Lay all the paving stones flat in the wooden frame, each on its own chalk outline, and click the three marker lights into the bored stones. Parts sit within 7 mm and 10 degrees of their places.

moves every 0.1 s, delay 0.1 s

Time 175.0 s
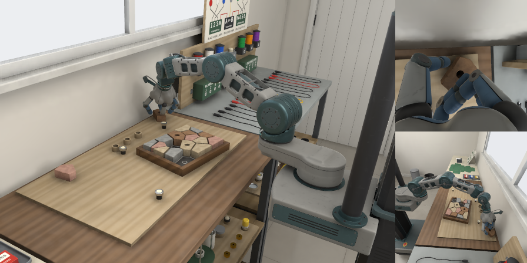C525 R469666662489588545597500525068t500456657i477500597m500543658r515500630e524590583

hold
hold
Rt500513501m500486500
hold
Rm500488499
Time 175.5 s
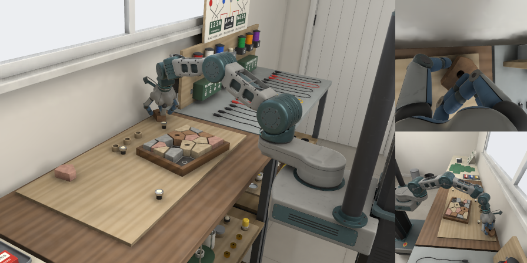C525 R469667662488588545597500525050t500465658i477500597m500534658r515500630e524590583

Rt500505499
Rt500506498m500496499
Rt500508497m500494499
R500500500t500509497m500491499
Rm500488498
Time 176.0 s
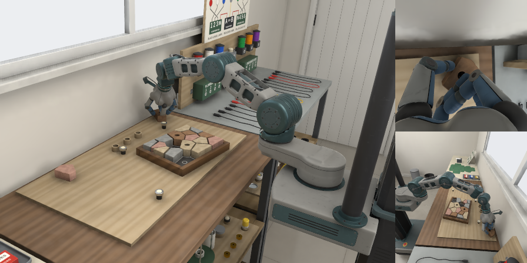C525 R469667662488588545597500525043t500470657i477500597m500532659r515500630e524590583

Rm500486496
Rm500483494
Rm500482492
hold
R500499500
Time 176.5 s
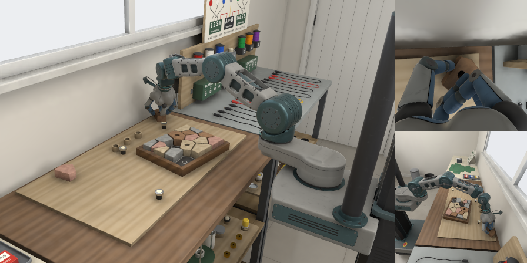C525 R469667662489588545597500525042t500468658i477500597m500529658r515500630e524590583

R500493500
R501485500
R506475497
R515471492
R530472484
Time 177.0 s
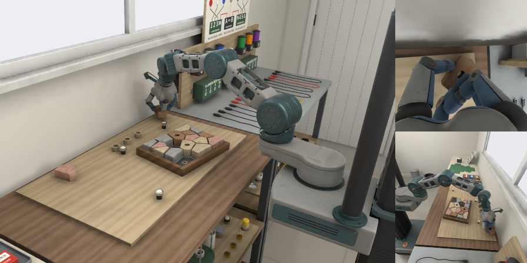C525 R471660661488588545597500525042t500468658i477500597m500529658r515500630e526587582

R543477477e535447484
R552484473
R555492472
R555499470
R555504470
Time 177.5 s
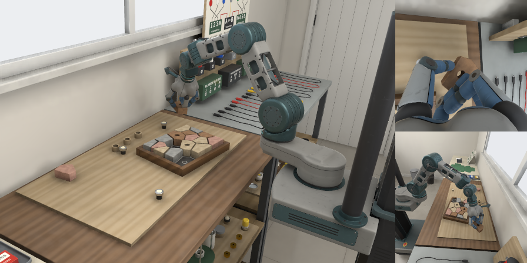C525 R498652647488588546597500525042t500468658i477500597m500529658r515500630e547559571

R556510471
R555516472
R548520475
R539521479
R527518486
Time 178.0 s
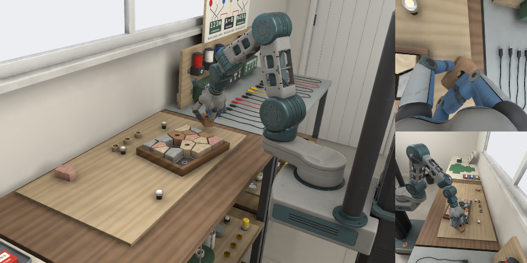C525 R524660633488588546597500525042t500468658i477500597m500529658r515500630e562551563

R516513492
R507507496
hold
hold
hold
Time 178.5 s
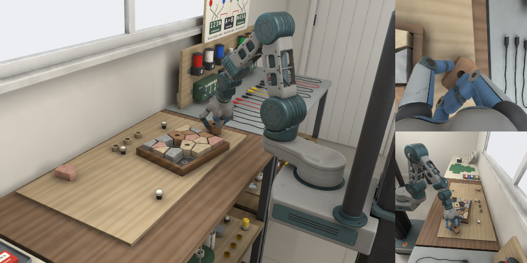C525 R528664631488588545597500525042t500468658i477500597m500529658r515500630e562551563

R500500500
R500502500
R500504500
R500505500
R500505499
R500504499
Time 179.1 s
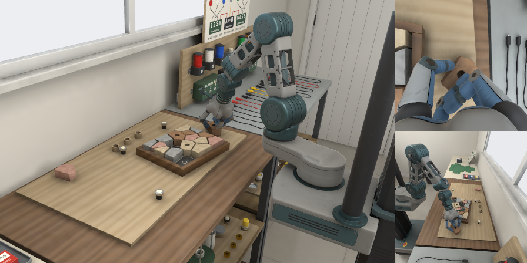C525 R528666631488588545597500525042t500468658i477500597m500529658r515500630e561552565

R500502500
R500501500
hold
hold
Rt500483499m500514500
Rt500478498m500512499
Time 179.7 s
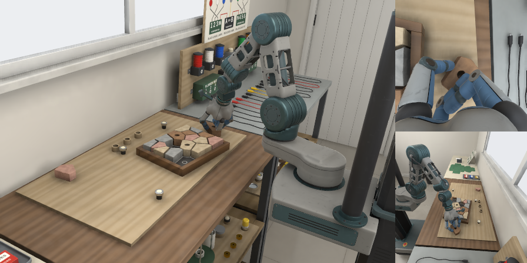C525 R528667631488588545597500525043t500468658i477500597m500529658r515500630e561552566

Rt500479497m500512499
Rt500495500m500507500
Rt500507501m500501500
Rt500511502m500498501
hold
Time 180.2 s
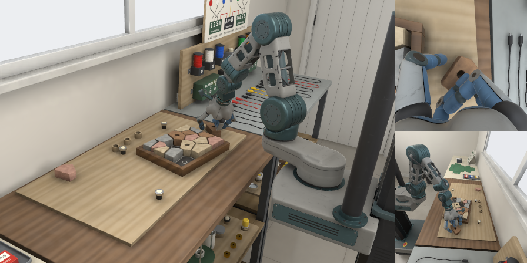C525 R528667631488588545597500525073t500450657i477500597m500541657r515500630e561552565

Rt500505500m500498500
Rt500502500
hold
hold
R500494500
R500487500
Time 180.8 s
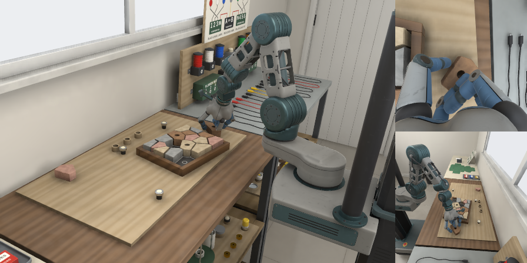C525 R528666631488588545597500525061t500459657i477500597m500539658r515500630e561552565

R501482500499496500500
R501480501497489499500
R501482502493479497500
R501485502490471495500
R501486503490465493500
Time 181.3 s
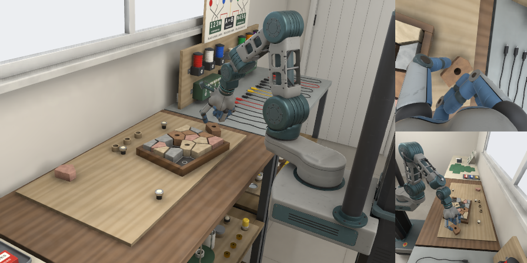C525 R528657631481592533586499550061t500459657i477500597m500539657r515500630e571550564

R500486504490462492500
R500491503490462491500
R499498503492462489500
R498504502494461488500
R498506501495462488500
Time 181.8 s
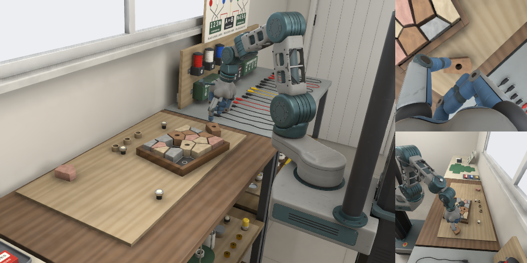C525 R528653631484598508540499592061t500459657i477500597m500539657r515500630e573552573

R499508501497467489500
R498508501499474491500
R498507500500482494500
R499505499500489496500
R500503500500495498500
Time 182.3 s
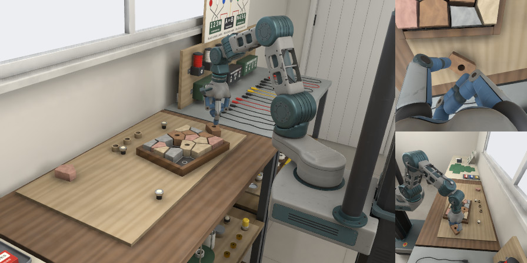C525 R528657631499600500491500600061t500459657i477500597m500539657r515500630e566557581

R500501500
hold
hold
Rt500484500m500518500
hold
Rt500487500m500516500
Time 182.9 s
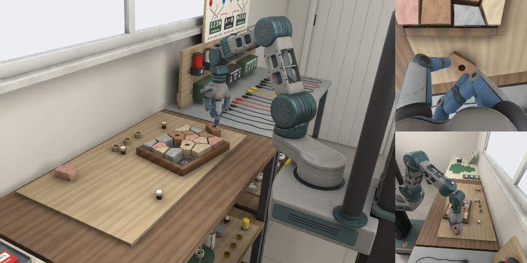C525 R528658631500600500489500599068t500455658i477500597m500542658r515500630e565557581

hold
hold
hold
hold
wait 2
R500506499501499500500
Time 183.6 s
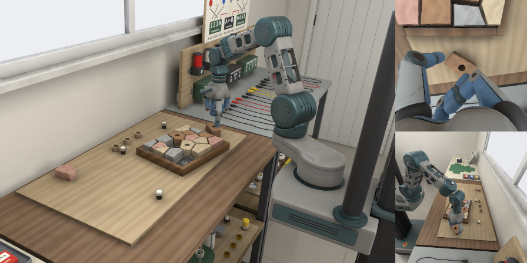C525 R528658631500600500490500599096t500443658i477500597m500557658r515500630e565557581

R499513499
R499517499500499500500
R499518500500499500500
R500514500
R500509500
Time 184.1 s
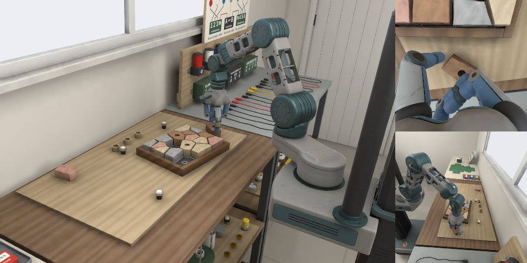C525 R527665631500600500488500599096t500443658i477500597m500557658r515500630e563559583

R500505500
hold
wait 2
Rt500510500m500490500
hold
hold
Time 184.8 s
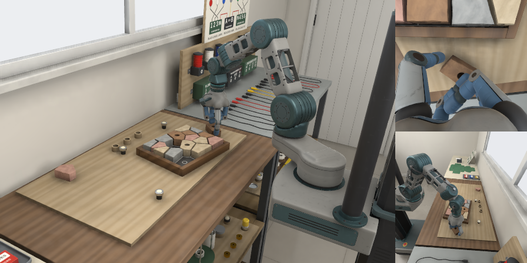C525 R527667631500600500488500599087t500448658i477500597m500553658r515500630e563559584

hold
Rt500504499m500494499
Rt500506499m500491499
Rt500508498m500488498
Rt500509498m500486497
Rt500510499m500485497
Rt500511498m500483496
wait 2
R500492500
R500484498e508496495
R497476493500502500500
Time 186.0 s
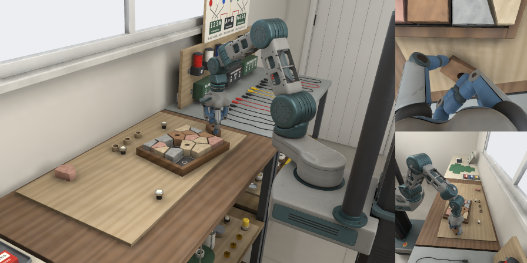C525 R527665631500600500488500599078t500452657i477500597m500549658r515500630e564559583

R494472485500505500500
R487473469500510500500
R483477455500515500500
R480484447500517500500
R479490444499518500500
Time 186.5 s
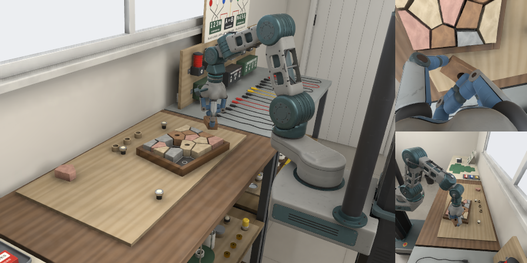C525 R522653619500600501502499600078t500452657i477500597m500549658r515500630e566553572

R478495443499518500500
R478498443499518500500
R477500443499519500500
R477501444500519500500
R478502444500519500500
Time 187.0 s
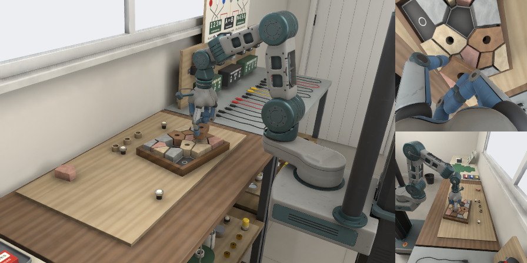C525 R511651589500600500535500594078t500452657i477500597m500549658r515500630e563550555

R479503445499518500500
R481504451499516500500
R485505460499513500500e490500487
R490504473500509500500
R494503485500505500500
